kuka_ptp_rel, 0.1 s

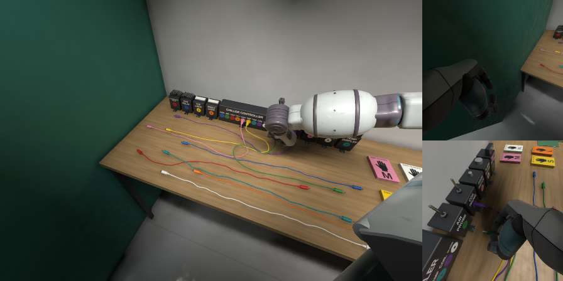R joints 94 81 -101 115 -129 83 15, 545 -581 48, 55 -11 -83, -68 -64 -37, 0, tips 24 44 133, 27 71 135, 9 56 78. L joints 112 87 -65 124 88 -87 51, 537 417 440, -14 -17 -98, -97 -19 17, 6, tips 24 -39 133, 26 -78 135, 9 -54 93. Torso joints 490. Base. Head -27 47. Camera 180 -36 656, 61 -31 -73, -45 -89 0

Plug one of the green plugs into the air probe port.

R: PTP_REL {A1 -1.54, A2 -0.25, A3 1.97, A4 -1.67, A5 1.62, A6 -0.26, A7 -0.87}
R: SET_thumb({thumb_x 0.0, thumb_y 1.0, thumb_z -0.6})
L: PTP_REL {A1 -0.09, A2 0.12, A3 -0.07, A4 0.16, A5 -0.02, A6 0.10, A7 0.04}
L: GRIP(6.4)
SET_torso({t1 0.9})
